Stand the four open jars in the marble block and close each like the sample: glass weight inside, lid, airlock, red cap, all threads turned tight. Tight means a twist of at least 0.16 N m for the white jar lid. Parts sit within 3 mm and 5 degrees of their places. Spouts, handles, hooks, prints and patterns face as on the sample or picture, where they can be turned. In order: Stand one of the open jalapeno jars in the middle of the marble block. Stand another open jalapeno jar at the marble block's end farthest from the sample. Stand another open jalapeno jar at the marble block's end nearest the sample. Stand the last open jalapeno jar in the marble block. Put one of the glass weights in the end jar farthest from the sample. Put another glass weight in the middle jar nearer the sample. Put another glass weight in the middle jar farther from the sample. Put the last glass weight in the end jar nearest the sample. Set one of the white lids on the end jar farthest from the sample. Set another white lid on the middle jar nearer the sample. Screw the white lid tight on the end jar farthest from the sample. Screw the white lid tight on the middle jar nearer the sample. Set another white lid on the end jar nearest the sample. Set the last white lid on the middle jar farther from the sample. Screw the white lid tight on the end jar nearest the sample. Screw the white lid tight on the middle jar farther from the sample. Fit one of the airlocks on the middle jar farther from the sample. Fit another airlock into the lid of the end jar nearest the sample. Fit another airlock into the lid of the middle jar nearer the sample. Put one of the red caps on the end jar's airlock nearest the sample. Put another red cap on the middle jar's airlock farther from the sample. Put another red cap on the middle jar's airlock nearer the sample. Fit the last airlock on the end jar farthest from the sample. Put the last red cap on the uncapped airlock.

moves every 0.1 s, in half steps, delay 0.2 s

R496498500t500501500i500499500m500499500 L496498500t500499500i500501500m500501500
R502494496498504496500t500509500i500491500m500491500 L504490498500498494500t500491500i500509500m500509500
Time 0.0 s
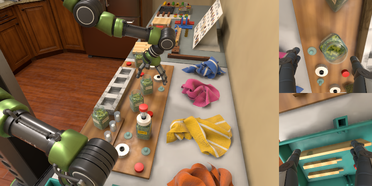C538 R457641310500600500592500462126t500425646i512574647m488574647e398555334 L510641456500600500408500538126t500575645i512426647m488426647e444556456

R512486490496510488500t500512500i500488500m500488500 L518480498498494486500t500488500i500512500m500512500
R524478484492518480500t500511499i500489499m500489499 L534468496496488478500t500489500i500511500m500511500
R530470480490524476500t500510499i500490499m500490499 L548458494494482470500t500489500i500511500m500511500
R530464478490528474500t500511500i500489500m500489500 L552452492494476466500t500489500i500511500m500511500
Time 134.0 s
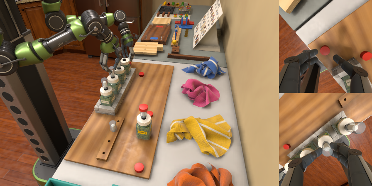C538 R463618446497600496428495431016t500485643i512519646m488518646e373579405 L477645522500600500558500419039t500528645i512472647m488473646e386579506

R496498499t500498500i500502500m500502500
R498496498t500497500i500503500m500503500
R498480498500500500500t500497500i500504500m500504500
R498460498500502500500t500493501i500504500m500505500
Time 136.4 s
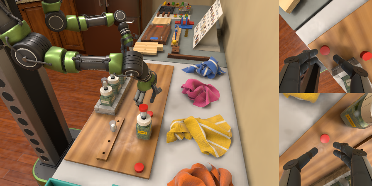C538 R503643410499600500424499435039t500471645i512527647m488527646e405572402 L477645522500600500558500419039t500528645i512472647m488473646e386579506

hold
hold
hold
R500516500 L500516500
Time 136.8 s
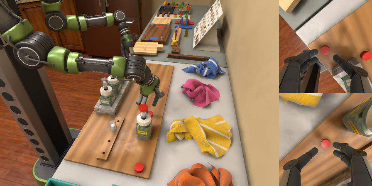C538 R505645408500600500424499436039t500471645i512527647m488527646e407571401 L477645522500600500558500419039t500528645i512472647m488473646e386579506

R500532500502498498500 L500532500
R500546500 L500546500
R500548498t500504500i500496500m500497500 L500548500t500497500i500504500m500504500
R500540498t500505500i500495500m500496500 L498540500t500496500i500505500
R498528500500500500500t500505500i500495500 L498530500t500496500i500505500m500504500
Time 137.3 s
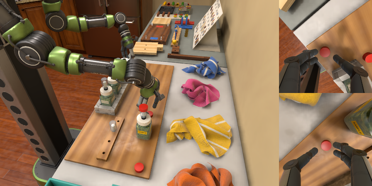C538 R505650408500600500424500435039t500471645i512527647m488527646e409570401 L477649522500600500558500419039t500528645i512472647m488473646e387579507

R498516500t500505500i500495500m500496500 Lt500496500i500505500m500504500
Rt500505500i500495500m500496500 Lt500496500i500505500m500504500
Rt500499500i500495500m500499500 L496502499t500496500i500505500m500504500
Rt500504499i500498500m500498500 Lt500499500i500501500m500501500
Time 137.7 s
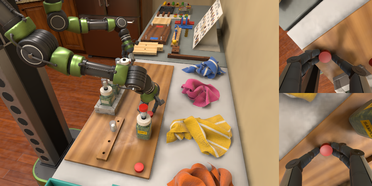C538 R506655408500600500424500435029t500477645i512522646m488524646e411569401 L477655523500600500558500419029t500524645i512478647m488477646e388579507

Rt500511496i500493497m500493498 Lt500493497i500506498m500505498
Rt500519493i500488496m500487496 Lt500486494i500511496m500511496
Rt500519492i500486495m500486495 L498502498t500481493i500515495m500515495
Ri500485495m500485495 Lt500483494
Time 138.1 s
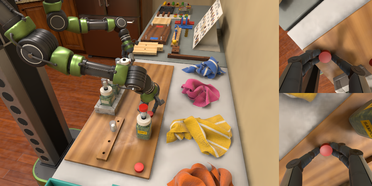C538 R506655408500600500424500435026t500479645i512521646m488523646e412569401 L477655523500600500558500419026t500522645i512479646m488479646e388579507

R496490501 L498490498
R494472501t500516494 L498470498
R488444502 L497438495
R476412505 L495404487
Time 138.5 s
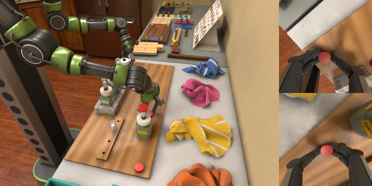C538 R506655408500600500424500435024t500480644i512521646m488523646e411569401 L477655523500600500558500419024t500521644i512480646m488479646e388579507

R457394511 L492384469
R436386517 L490376447
R417392525 L485386423
R404400529 L483400402500500502500
